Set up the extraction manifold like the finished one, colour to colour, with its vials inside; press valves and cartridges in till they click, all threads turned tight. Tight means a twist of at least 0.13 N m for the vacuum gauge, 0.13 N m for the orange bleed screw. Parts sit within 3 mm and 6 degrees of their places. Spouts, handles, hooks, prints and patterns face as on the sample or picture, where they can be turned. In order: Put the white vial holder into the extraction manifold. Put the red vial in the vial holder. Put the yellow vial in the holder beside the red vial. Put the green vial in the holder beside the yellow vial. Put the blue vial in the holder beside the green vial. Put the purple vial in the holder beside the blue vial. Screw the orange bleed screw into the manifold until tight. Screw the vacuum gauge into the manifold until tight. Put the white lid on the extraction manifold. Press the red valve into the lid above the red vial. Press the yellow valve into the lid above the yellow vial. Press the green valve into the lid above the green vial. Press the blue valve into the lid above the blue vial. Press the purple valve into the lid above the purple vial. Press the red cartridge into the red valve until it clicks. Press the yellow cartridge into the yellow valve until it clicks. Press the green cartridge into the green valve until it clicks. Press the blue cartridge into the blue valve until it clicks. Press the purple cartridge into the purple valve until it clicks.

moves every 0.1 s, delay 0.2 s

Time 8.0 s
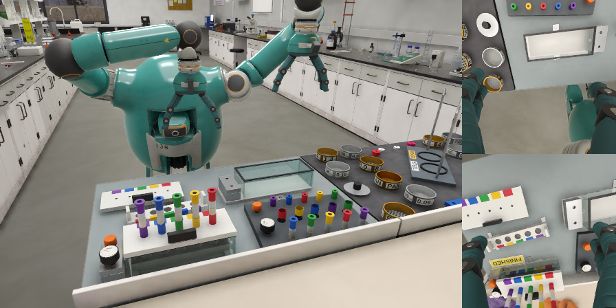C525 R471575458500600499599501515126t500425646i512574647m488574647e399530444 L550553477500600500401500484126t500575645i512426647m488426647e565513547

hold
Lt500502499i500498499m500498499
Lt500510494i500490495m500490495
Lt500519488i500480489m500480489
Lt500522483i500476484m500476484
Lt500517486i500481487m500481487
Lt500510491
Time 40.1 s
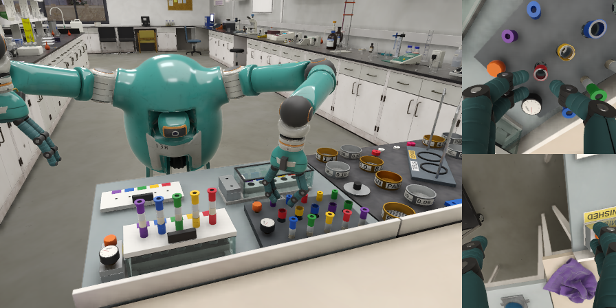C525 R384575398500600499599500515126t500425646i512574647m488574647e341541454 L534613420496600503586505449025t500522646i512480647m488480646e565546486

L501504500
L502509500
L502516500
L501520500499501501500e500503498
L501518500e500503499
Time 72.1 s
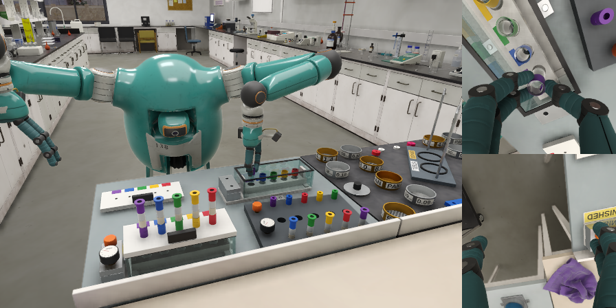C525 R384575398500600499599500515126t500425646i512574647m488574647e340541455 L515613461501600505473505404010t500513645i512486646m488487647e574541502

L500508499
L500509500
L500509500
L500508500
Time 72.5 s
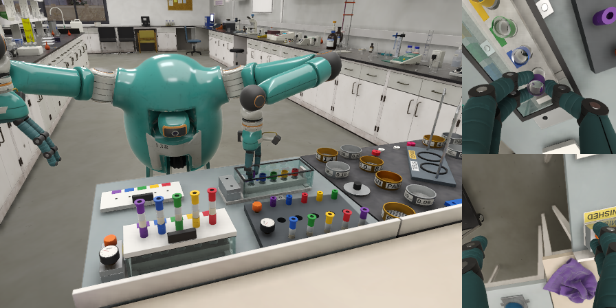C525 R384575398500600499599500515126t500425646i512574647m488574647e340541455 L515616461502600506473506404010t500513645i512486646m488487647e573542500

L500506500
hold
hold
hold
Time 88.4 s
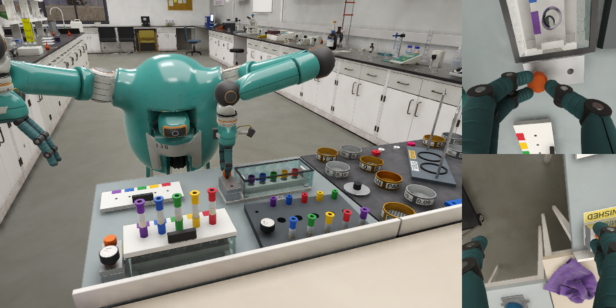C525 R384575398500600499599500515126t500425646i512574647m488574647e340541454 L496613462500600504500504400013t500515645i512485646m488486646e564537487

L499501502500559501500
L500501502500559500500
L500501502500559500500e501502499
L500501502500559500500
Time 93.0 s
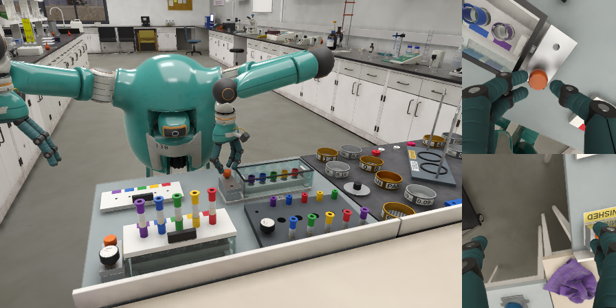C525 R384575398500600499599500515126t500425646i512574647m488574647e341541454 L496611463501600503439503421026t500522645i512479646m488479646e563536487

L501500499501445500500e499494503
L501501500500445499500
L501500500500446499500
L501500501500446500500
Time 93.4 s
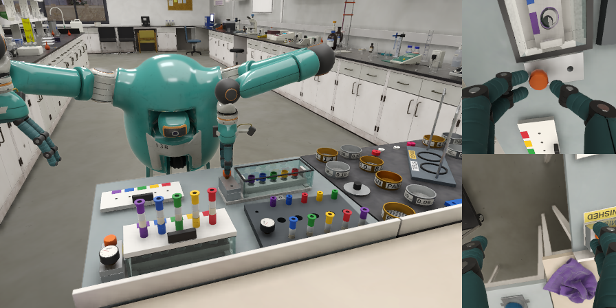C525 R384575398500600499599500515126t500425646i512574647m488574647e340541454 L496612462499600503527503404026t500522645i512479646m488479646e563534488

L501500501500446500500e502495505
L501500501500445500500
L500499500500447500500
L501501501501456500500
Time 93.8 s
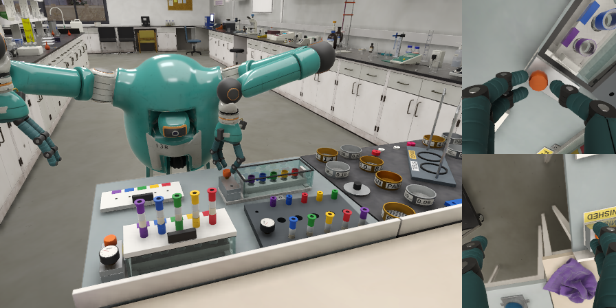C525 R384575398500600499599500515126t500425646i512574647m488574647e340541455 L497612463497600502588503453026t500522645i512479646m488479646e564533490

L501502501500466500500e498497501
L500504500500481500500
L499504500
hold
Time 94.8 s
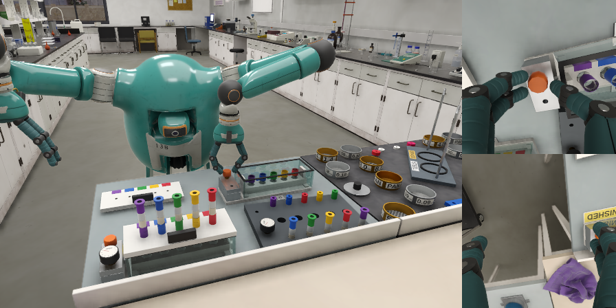C525 R384575398500600499599500515126t500425646i512574647m488574647e340541454 L497613463497600500600503502026t500522645i512479646m488479646e564532490

L500500500500503500500t500496500i500504500m500504500
L500501500500514500500t500496500i500504500m500504500
L500501499500527500500t500501500i500504500m500501500
L500501499500541500500t500499500i500499500
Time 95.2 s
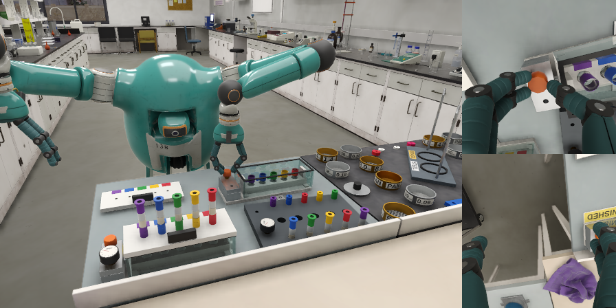C525 R384575398500600499599500515126t500425646i512574647m488574647e340541454 L497613463497600501600503493017t500518645i512484646m488483647e564533490

L500501499500552500500t500491497i500505498m500506498e499502497
L500500499500558500500t500484494i500510496m500511496
L499500499500559500500t500484493i500512495m500512495
L499500499500559501500t500484493i500513495m500513495e498503496
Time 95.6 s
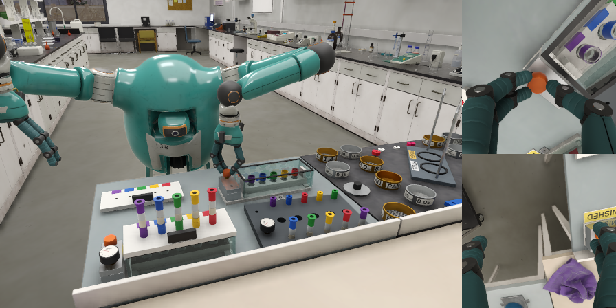C525 R384575398500600499599500515126t500425646i512574647m488574647e340541454 L497613463498600503578503437016t500517645i512484646m488484646e564534489

L499500499500559501500m500513495
L499500500499559500500
L499500500499559500500t500486494i500511496m500512496e497502496
L499500500500559500500
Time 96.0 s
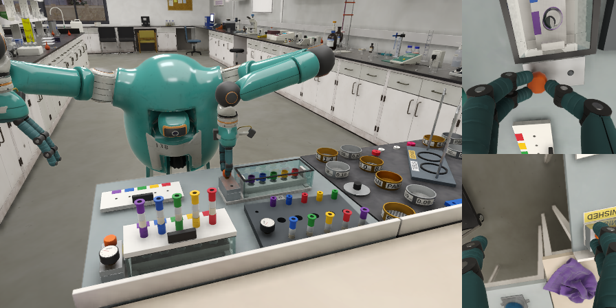C525 R384575398500600499599500515126t500425646i512574647m488574647e340541455 L496614462500600504501504400014t500516645i512485646m488484646e563536488

L499500500500559500500
L499500501500559501500e499503498
L499500501500559501500
L499500501499559500500
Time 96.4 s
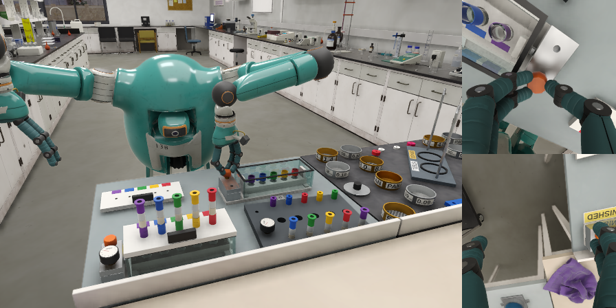C525 R384575398500600499599500515126t500425646i512574647m488574647e340541454 L496614462502600503424504435014t500516645i512485646m488484646e563537486

L499500501499559500500e501502500
L500500501500559501500
L500500501500559501500
L500500501500559500500e503503502
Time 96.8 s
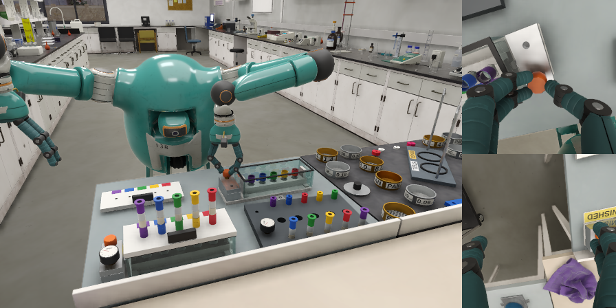C525 R384575398500600499599500515126t500425646i512574647m488574647e340541455 L496614463503600500404503528014t500516645i512485646m488484646e563539486

L500500501500559500500
L501500501500559500500e504501504
L501500500500559501500i500512496m500513495
L501500500500558501500t500484493
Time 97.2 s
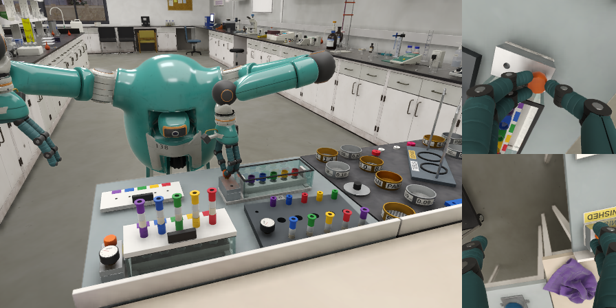C525 R384575398500600499599500515126t500425646i512574647m488574647e341541454 L496614463502600498451502587014t500516645i512485646m488484646e564540486

L501500500500558500500e505503504
L501500500499559500500t500483493i500513495m500514495
L501500500500557500500t500486494i500511496m500512496e503501503
L501500500500548500500t500485494i500512496
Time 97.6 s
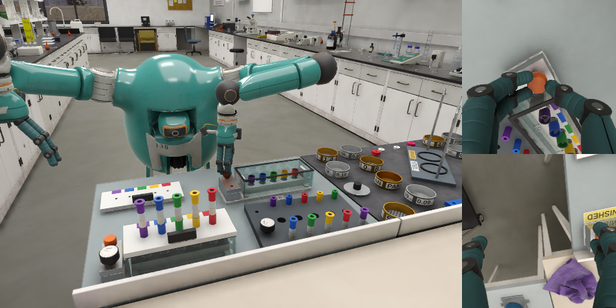C525 R384575398500600499599500515126t500425646i512574647m488574647e340541454 L496614463499600498535502594014t500516645i512485646m488485646e566541488

L500500499500536500500t500486494i500511496
L500500500500520500500
L500500500500507500500
hold
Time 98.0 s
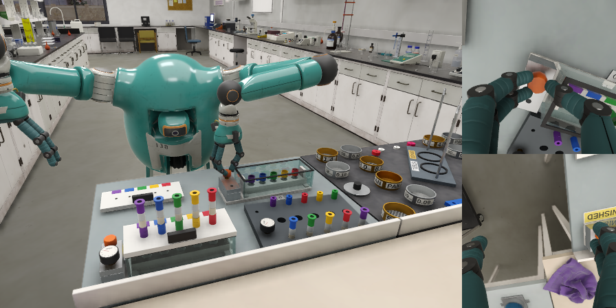C525 R384575398500600499599500515126t500425646i512574647m488574647e340541455 L497614463498600499584502554014t500516645i512485646m488485646e567542489

hold
L500499500t500490496i500508497m500509497
L500498500t500496499i500503499m500503499
L500497500t500501500i500499500m500499500
L500496500500498500500t500502500i500498500m500498500
L500495500500487500500t500503500i500497500m500497500
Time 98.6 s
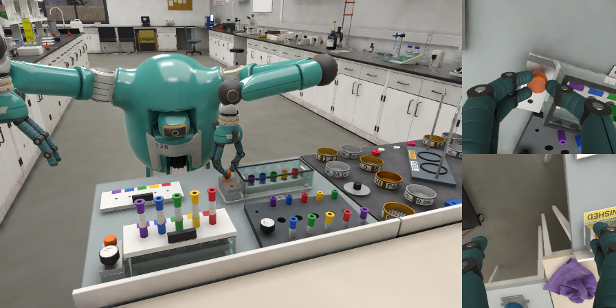C525 R384575398500600499599500515126t500425646i512574647m488574647e340541455 L497613463498600499585502552016t500517645i512484646m488484647e567543489

L499496500500474500500t500504500i500496500m500495500e498494500
L499498500500460500500i500496500m500496500e497494499
L499500500500450500500t500503500
L499501501501446500500
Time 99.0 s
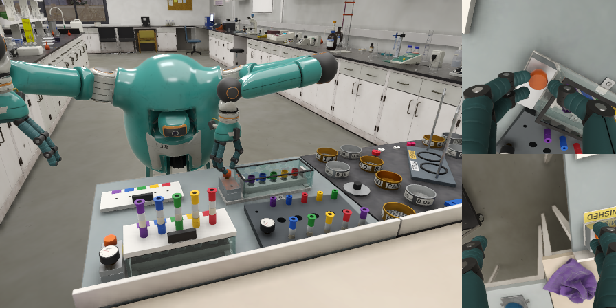C525 R384575398500600499599500515126t500425646i512574647m488574647e340541455 L497612463498600498568503573023t500520645i512481646m488480647e567541490

L499500501501445500500e496495497
L499500500500444500500
L499500499500444500500
L499500500500444500500e496496497
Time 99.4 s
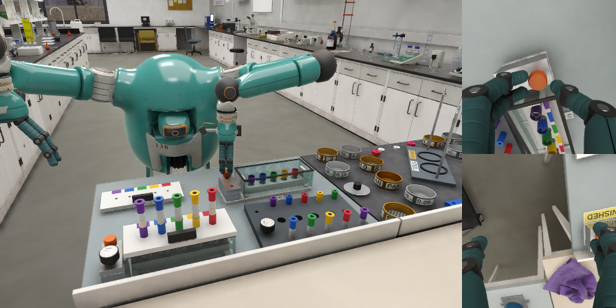C525 R384575398500600499599500515126t500425646i512574647m488574647e340541455 L496612463500600498494502600027t500523646i512479646m488479647e566540488

L499500500500444500500
L499500499500444500500
L500500499501444500500e496495498
L500500499501444500500
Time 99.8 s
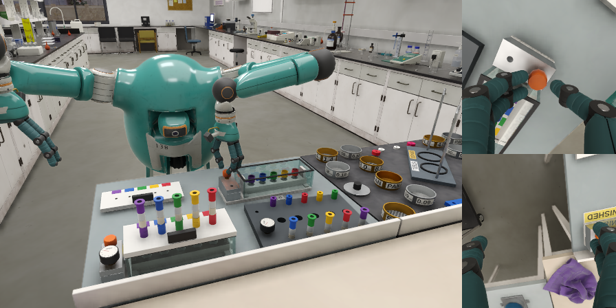C525 R384575398500600499599500515126t500425646i512574647m488574647e341541454 L496612463502600499422502562027t500523646i512479646m488479647e564538487

L499500499500446499500
L500501499500455499500
L500503499500466500500
L500506500500481500500e499499499
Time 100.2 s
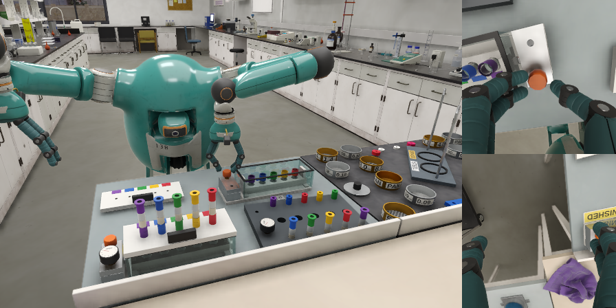C525 R384575398500600499599500515126t500425646i512574647m488574647e340541454 L496612463503600501401503487027t500523646i512479646m488479647e563537486

L500508500
hold
hold
L500500500
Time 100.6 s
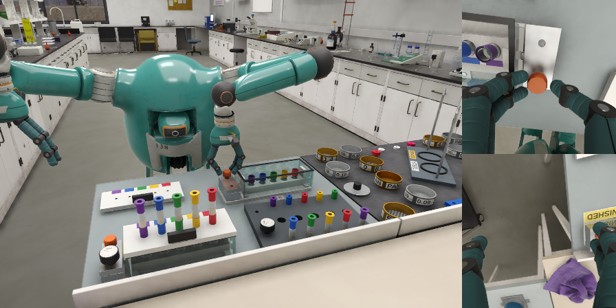C525 R384575398500600499599500515126t500425646i512574647m488574647e340541454 L496614463503600502407503463027t500523646i512479646m488479647e562537486

hold
Lt500496500i500504500m500505500
Lt500495500
Lt500495500i500504500m500505500
Lt500495500i500504500m500506500
L500500500500502500500t500499500i500501500m500501500
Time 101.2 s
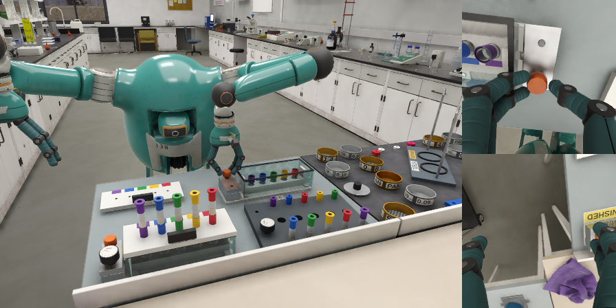C525 R384575398500600499599500515126t500425646i512574647m488574647e340541454 L496614463503600502407503464021t500520645i512481646m488482647e562537485

L500500500500512500500t500492497i500506498m500507497
L500500500500523500500t500484493i500512496m500512495
L500500501500536500500t500479490i500516494m500516493
L500500501500545500500e502501501
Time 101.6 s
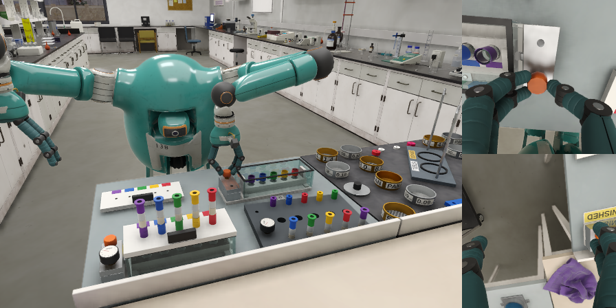C525 R384575398500600499599500515126t500425646i512574647m488574647e340541454 L496614463503600502404503471017t500517646i512483647m488484647e562538485

L501500501500549501500t500480491i500515494m500517494
L501500501500550501500
L501500501500550500500e504501503
L501500501500551500500
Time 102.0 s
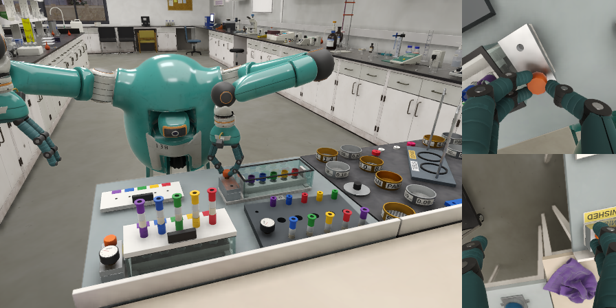C525 R384575398500600499599500515126t500425646i512574647m488574647e340541454 L496615463503600500405503532014t500516645i512484646m488485646e563539486

L502500500500551500500
L502500500500550500500e504501504
L502500500500550500500
L502500500500549501500
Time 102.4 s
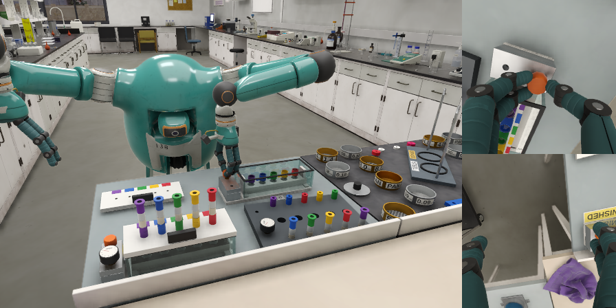C525 R384575398500600499599500515126t500425646i512574647m488574647e340541454 L496615463502600498453502588014t500516645i512484646m488485647e565540487

L502500500500542501500
L501500499500532500500e502500502
L501500499500524500500
L501500499500519500500
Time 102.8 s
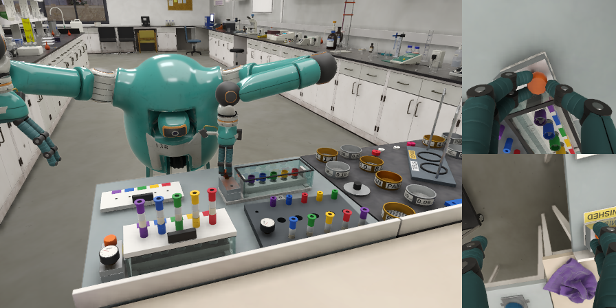C525 R384575398500600499599500515126t500425646i512574647m488574647e340541455 L497615463499600498521502598014t500516645i512484646m488485647e566541489

L501500499500516500500
L501500499500515500500
L501500499500511500500
L500500500500497500500
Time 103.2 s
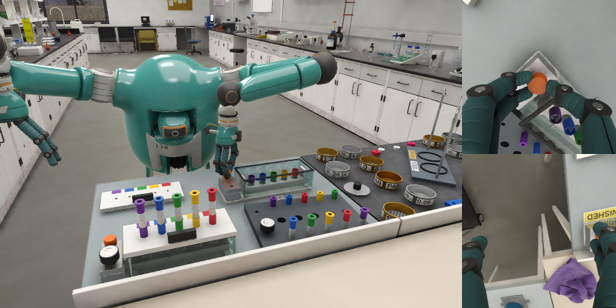C525 R384575398500600499599500515126t500425646i512574647m488574647e341541454 L497615463498600498550502587014t500516645i512484646m488485647e566542489

hold
hold
hold
hold
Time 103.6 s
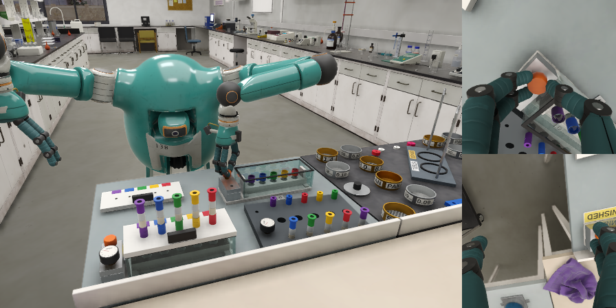C525 R384575398500600499599500515126t500425646i512574647m488574647e341541454 L497615463498600498552502585014t500516645i512485646m488485647e567542489

L500500500500506500500
L500500500500513500500
L500500499500514500500
L500500499500512500500
L500500499500510500500
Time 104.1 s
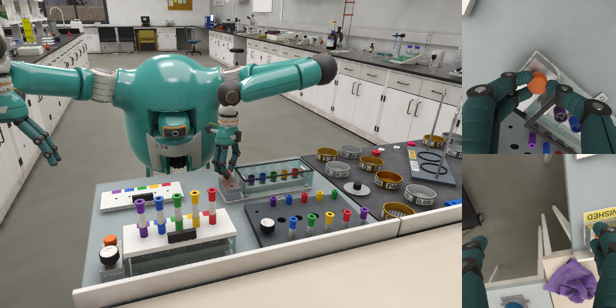C525 R384575398500600499599500515126t500425646i512574647m488574647e341541454 L497615463498600498560502580014t500516645i512484646m488485647e567542489

L500500499500509500500
hold
hold
L500500500500501500500
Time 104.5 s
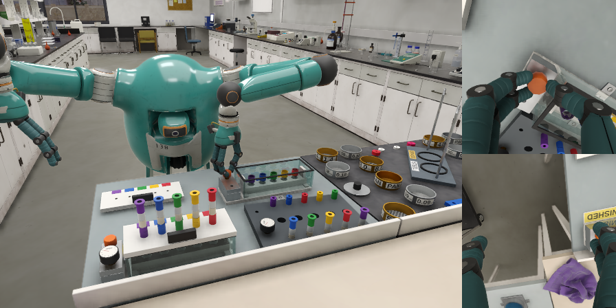C525 R384575398500600499599500515126t500425646i512574647m488574647e341541454 L497615463498600499571502570014t500516645i512484646m488486647e567543489

hold
Lt500484493i500512496m500511495
Lt500495498i500504499m500504499
L500498500t500501500i500499500m500499500
L500495500t500502500i500498500m500498500
L500492500t500503500i500497500m500497500
L500487500t500504500i500496500m500496500
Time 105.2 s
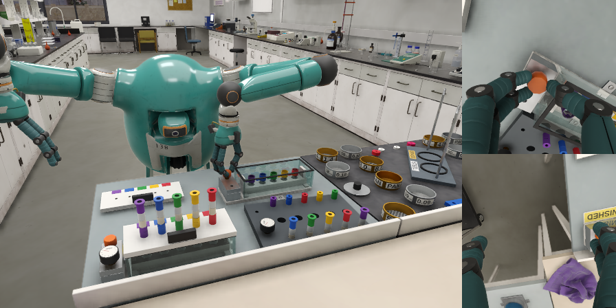C525 R384575398500600499599500515126t500425646i512574647m488574647e340541454 L497614463498600499572502569018t500518645i512482647m488484647e567542489

L500485499500499500500t500511500i500489500m500487500e499491503
L504490491500493500500t500511500e500493503
L508497484500486500500e501498502
L509501483501476500500
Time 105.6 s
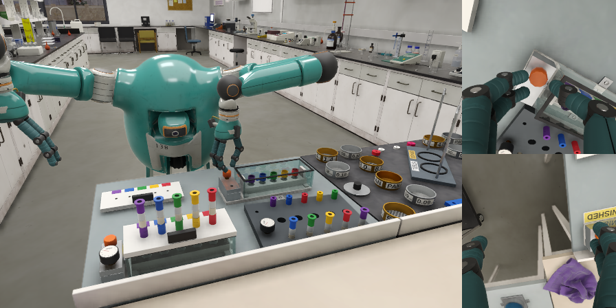C525 R384575398500600499599500515126t500425646i512574647m488574647e340541454 L497609463498600498572503569028t500523645i512478647m488479647e567540490

L508502485501468500500i500498500
L506502487500464500500
L505501488500464500500e497497498
L505500488500464500500
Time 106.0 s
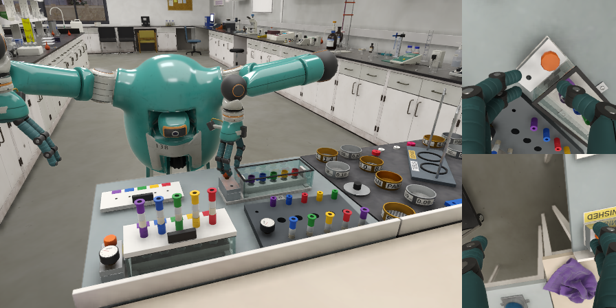C525 R384575398500600499599500515126t500425646i512574647m488574647e341541454 L500609456498600499545502589043t500531645i512471647m488471647e567540490

L505500489500464499500
L505501490500463499500
L504501490500463500500
L504501490500463500500e498497498
